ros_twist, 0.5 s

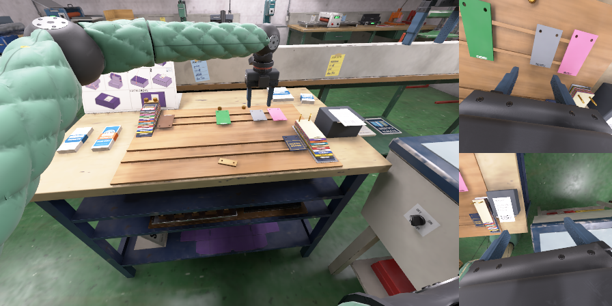R 598 -719 308, 0 0 -100, 0 -100 0, 110. L 749 -292 92, 0 0 -100, -15 -99 0, 66. Camera 142 -28 400, 74 -18 -65, -24 -97 0

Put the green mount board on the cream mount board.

right_twist: {linear: {x: 0.002, y: 0.002, z: 0.000}, angular: {x: 0.00, y: 0.00, z: 0.00}}
right_gripper: {position: 0.110}
left_twist: {linear: {x: 0.131, y: 0.193, z: -0.017}, angular: {x: 0.00, y: 0.00, z: 0.02}}
left_gripper: {position: 0.066}
